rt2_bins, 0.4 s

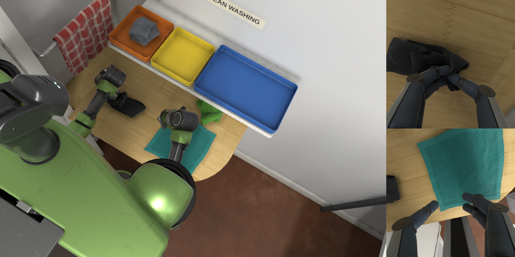R 400 -64 148, 0 0 -100, -17 -98 0, 45, tips 0 -32 146, 12 30 147, -12 30 147. L 435 290 59, 5 -3 -100, -14 99 -4, 0, tips 0 4 140, 12 -9 144, -12 -8 144. Base. Camera 15 -260 1284, 37 9 -93, 50 -86 11

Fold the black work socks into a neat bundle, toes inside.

0 128 128 128 128 128 128 165 128 128 128 128 128 128 128 128 128 128 124 134 130 126 126 255 128 128 128 128 129 128 128 128 128 128 128 128
